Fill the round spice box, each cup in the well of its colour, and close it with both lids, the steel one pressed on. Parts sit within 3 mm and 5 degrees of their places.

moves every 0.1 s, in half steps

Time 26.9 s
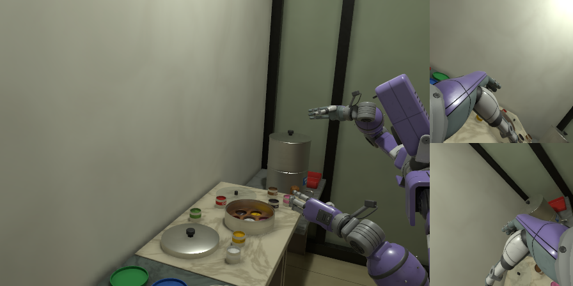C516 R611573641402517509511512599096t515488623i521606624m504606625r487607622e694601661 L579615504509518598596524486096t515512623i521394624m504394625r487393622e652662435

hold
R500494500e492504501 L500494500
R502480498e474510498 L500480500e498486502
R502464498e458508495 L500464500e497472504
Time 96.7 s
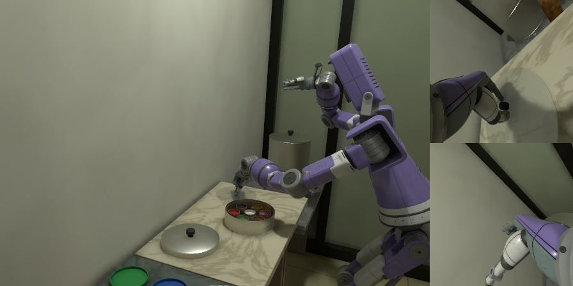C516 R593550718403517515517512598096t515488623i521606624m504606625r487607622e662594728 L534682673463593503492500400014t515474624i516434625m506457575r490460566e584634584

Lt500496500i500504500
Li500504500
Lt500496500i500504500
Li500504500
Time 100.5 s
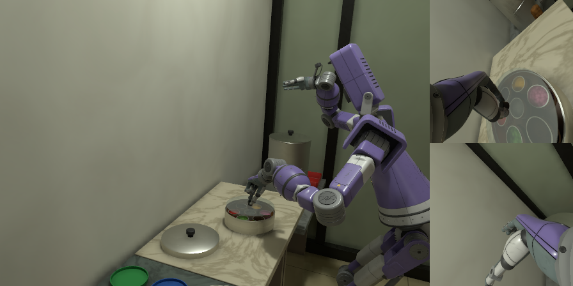C516 R593550718403517515517512598096t515488623i521606624m504606625r487607622e662594728 L543662601463593493518500402005t516468624i516440625m507455563r490457556e596626515

hold
L500508500502500500500
L500516498504500501500
L500520498
L500518498
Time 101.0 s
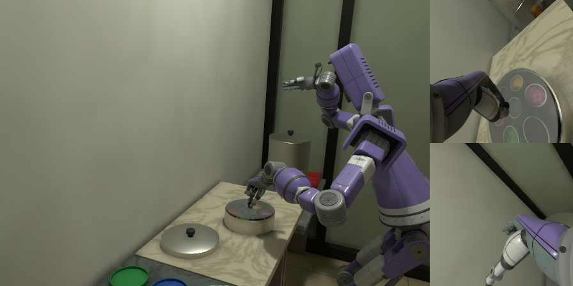C516 R593550718403517515517512598096t515488623i521606624m504606625r487607622e662594728 L543665601463593494518501402005t516468624i516440625m507455562r490457556e597627515

L500518500
L500520500
L500520500
L500526498500500500500
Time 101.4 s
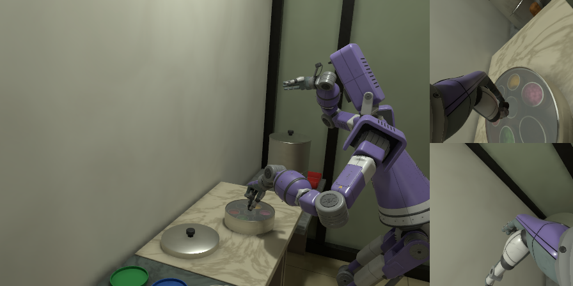C516 R593550718403517515517512598096t515488623i521606624m504606625r487607622e662594728 L543667601463593495518502402005t515468624i516440625m507455563r490457556e598628515

L500526498
L500526498
L500528498
Lt502485495
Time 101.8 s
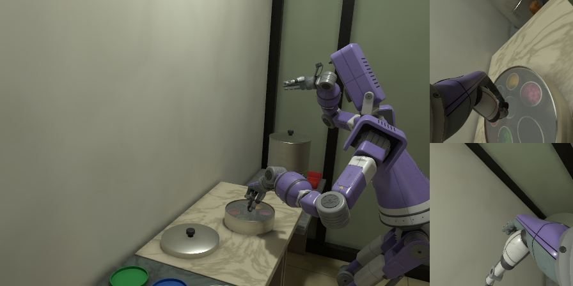C516 R593550718403517515517512598096t515488623i521606624m504606625r487607622e662594728 L543669601462592495518503402005t514468624i516441625m507455562r490457556e599628515

hold
L498524498
L501514496
L500502498
L500500498
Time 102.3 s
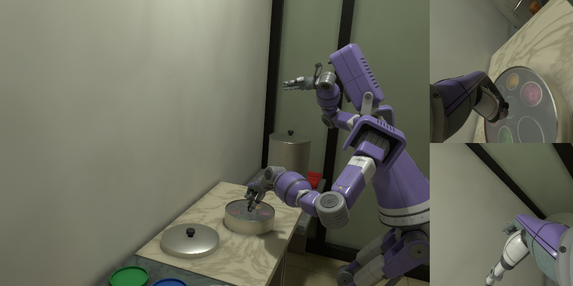C516 R593550718403517515517512598096t515488623i521606624m504606625r487607622e662594728 L543668601463593495518502402005t515468624i516441625m507455562r490457556e599628515

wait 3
Lt501488497i502512496
L500502498t500496499i500504499
Lt500501500i500499500
Lt500502500i500499500
Lt500502500i500499500
Lt500503500i500498500
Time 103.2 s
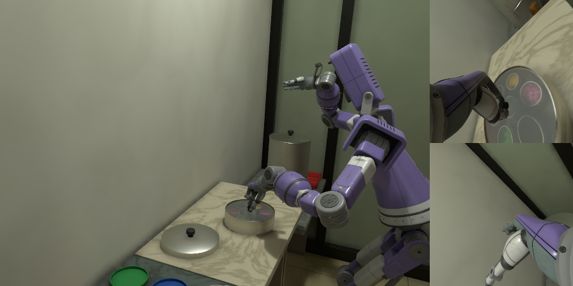C516 R593550718403517515517512598096t515488623i521606624m504606625r487607622e662594728 L543668601463593495518502402008t515470624i516438625m507455562r490457556e599628515

Lt500506500i500494500m500500502r500501502
Lt501508500i500489499r500501505
Lt501507501i500488500m500501507r500501505
Lt501506501i499489500m500500506r500501506
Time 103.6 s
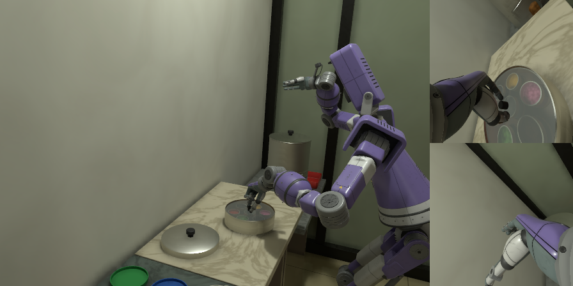C516 R593550718403517515517512598096t515488623i521606624m504606625r487607622e662594728 L543669601463593495518502402019t514476624i516429625m507456565r490458560e599628515

L498498500t501506501i499498501m500500506r500501505
L494478497500496500500i499502500m500500505r500501504
L483456489500492500500t501504500i500504500m500501504r500501503
L458454473500484500500t500499500
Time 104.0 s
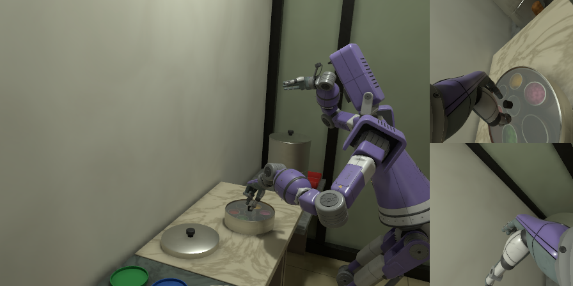C516 R593550718403517515517512598096t515488623i521606624m504606625r487607622e662594728 L542664600463593494521501402025t515481625i515427625m507456573r490460565e598626514

L432468455500478500500t500498500r500500501
L416482444500472500500t500497500
L414492442500472500500m500500501
L414498442500472500500
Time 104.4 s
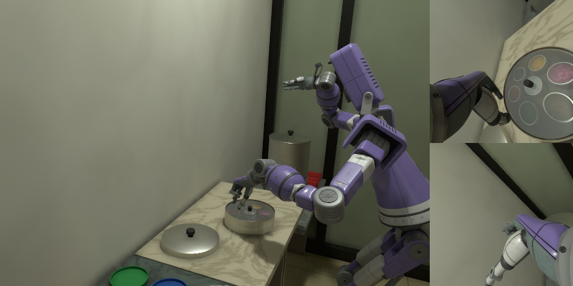C516 R593550718403517515517512598096t515488623i521606624m504606625r487607622e662594728 L526660589465593487538501407022t515479625i515428625m507457574r490460566e595624515

L414502440498472502500
L412504440498472502500
L414506442498472500500
L414508442500472500500
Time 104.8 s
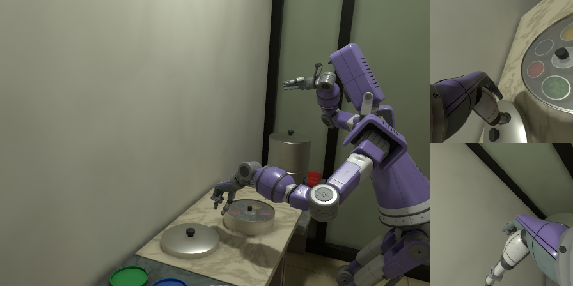C516 R593550718403517515517512598096t515488623i521606624m504606625r487607622e662594728 L508660576469593480556500417022t515479625i515428625m507457574r490460566e591624519

L412510442500472502500
L412512440498472502500
L420514445498474502500
L430516455498476502500
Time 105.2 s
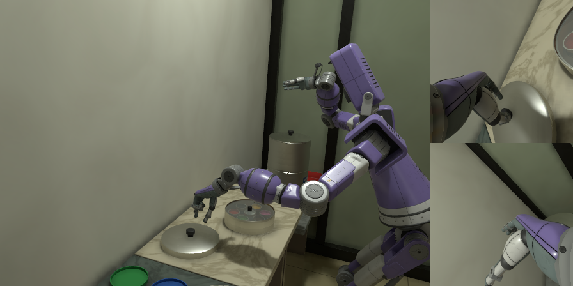C516 R593550718403517515517512598096t515488623i521606624m504606625r487607622e662594728 L490663564474593474571500430022t515479625i515428625m507457574r490460566e585623527

L447518465498482502500
L469512481498490502500
hold
hold
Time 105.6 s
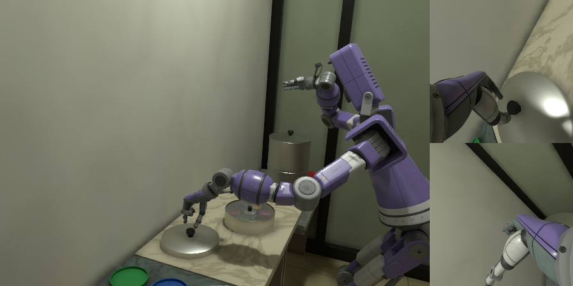C516 R593550718403517515517512598096t515488623i521606624m504606625r487607622e662594728 L483665559476593471577500436022t515479625i515428625m507457574r490460566e582623533

hold
L500516498t500503500i500497500
L500530498t500506500i500494500
L500540498
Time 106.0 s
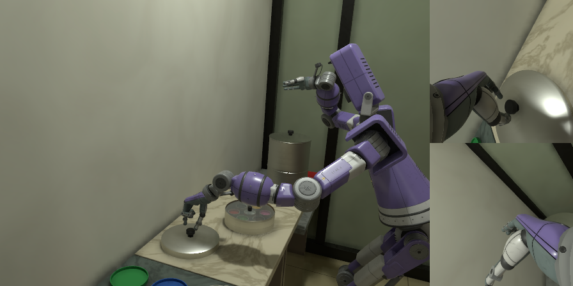C516 R593550718403517515517512598096t515488623i521606624m504606625r487607622e662594728 L483668559476593471577500436025t515481625i515425625m507457574r490460566e582624533

L500538500
L500532502
L500524500
L500514500
